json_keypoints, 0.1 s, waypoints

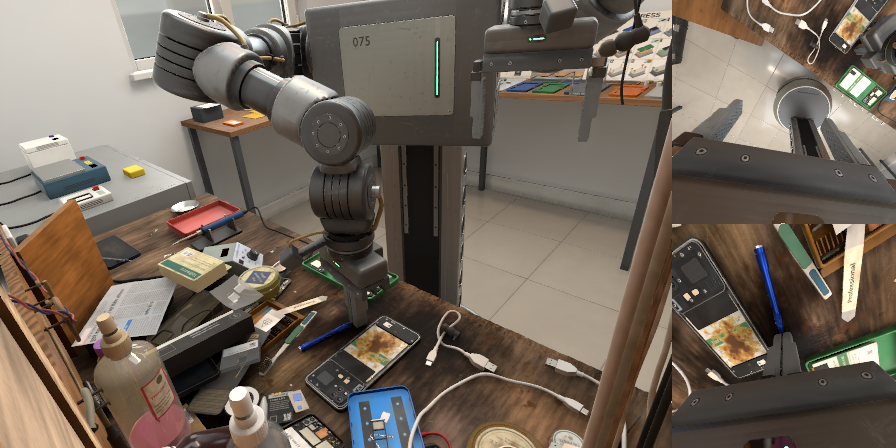R 478 20 12, 0 0 -100, -58 -81 0, 1. L 360 231 267, 0 0 -100, -9 -100 0, 110. Base. Camera 912 215 425, -80 -39 -47, -38 92 -11
{"right": {"points": [478.0, 20.5, 132.0, 484.0, 28.7, 12.0, 472.0, 12.0, 12.0]}, "left": {"points": [359.3, 230.8, 386.5, 354.2, 165.8, 266.6, 365.5, 295.3, 266.4]}, "base": [0.0, 0.0, 0.000]}

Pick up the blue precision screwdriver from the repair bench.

{"right": {"points": [478.2, 20.2, 131.3, 484.1, 28.2, 11.3, 472.3, 11.9, 11.4]}, "left": {"points": [359.2, 230.9, 386.2, 354.1, 165.9, 266.2, 365.4, 295.4, 266.1]}, "base": [0.1, 0.0, 0.000]}
